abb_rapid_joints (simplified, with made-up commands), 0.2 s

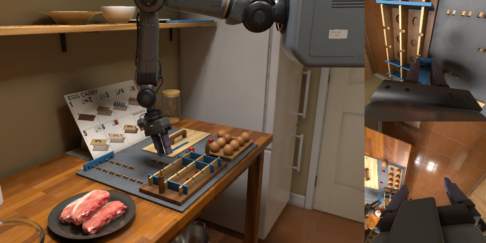R joints 153 4 -134 116 -29 43 -159, 390 -29 443, 0 0 -100, 0 -100 0, 94. L joints 15 105 -88 105 -28 18 57, 50 553 90, -19 -30 -93, 48 80 -36, 29. Torso joints 773. Base. Camera -1050 417 559, 95 6 -30, 6 -100 -1
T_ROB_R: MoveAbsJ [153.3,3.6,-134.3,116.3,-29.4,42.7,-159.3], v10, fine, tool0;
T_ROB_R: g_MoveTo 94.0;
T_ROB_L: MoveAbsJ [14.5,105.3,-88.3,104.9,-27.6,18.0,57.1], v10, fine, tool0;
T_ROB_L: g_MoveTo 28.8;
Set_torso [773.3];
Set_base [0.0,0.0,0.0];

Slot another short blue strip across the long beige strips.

T_ROB_R: MoveAbsJ [153.3,3.6,-134.3,116.2,-29.4,42.8,-159.3], v10, fine, tool0;
T_ROB_L: MoveAbsJ [16.5,106.7,-90.7,107.1,-26.4,14.8,48.8], v50, fine, tool0;
T_ROB_L: g_MoveTo 0.0;
Set_base [-0.1,-0.2,0.0];
